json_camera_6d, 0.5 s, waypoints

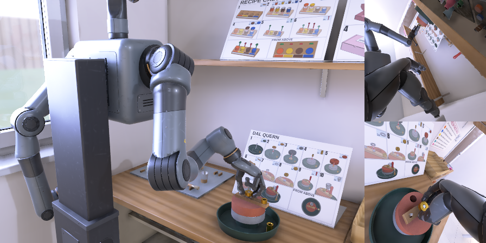R 238 250 1056, 1 98 22, 97 4 -23, 26, tips 17 26 123, 25 68 125, 6 68 124, -13 41 58. L -373 220 1261, 33 -51 79, -89 12 45, 96, tips 17 13 122, 29 -106 123, 6 -107 125, -18 -107 121. Base. Camera 614, 0 -97 -23
{"right": {"position": [0.238, 0.250, 1.056], "rotation": [0.235, -0.211, 0.949, 0.972, 0.045, -0.231], "gripper": 0.026, "thumb": [0.017, 0.026, 0.123], "index": [0.025, 0.068, 0.125], "middle": [0.006, 0.068, 0.124], "ring": [-0.013, 0.041, 0.058]}, "left": {"position": [-0.373, 0.220, 1.261], "rotation": [0.327, 0.849, 0.416, -0.886, 0.122, 0.447], "gripper": 0.096, "thumb": [0.017, 0.013, 0.122], "index": [0.029, -0.106, 0.123], "middle": [0.006, -0.107, 0.125], "ring": [-0.018, -0.107, 0.121]}, "base": [0.000, 0.000, 0.000]}

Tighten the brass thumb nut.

{"right": {"position": [0.236, 0.250, 1.055], "rotation": [-0.776, -0.141, 0.615, 0.631, -0.177, 0.756], "gripper": 0.028, "thumb": [0.017, 0.025, 0.123], "index": [0.025, 0.070, 0.125], "middle": [0.006, 0.069, 0.124], "ring": [-0.013, 0.040, 0.064]}, "left": {"position": [-0.373, 0.220, 1.260], "rotation": [0.327, 0.848, 0.417, -0.886, 0.122, 0.446], "gripper": 0.096, "thumb": [0.017, 0.013, 0.122], "index": [0.029, -0.106, 0.124], "middle": [0.006, -0.107, 0.125], "ring": [-0.018, -0.107, 0.121]}, "base": [0.000, 0.000, 0.000]}
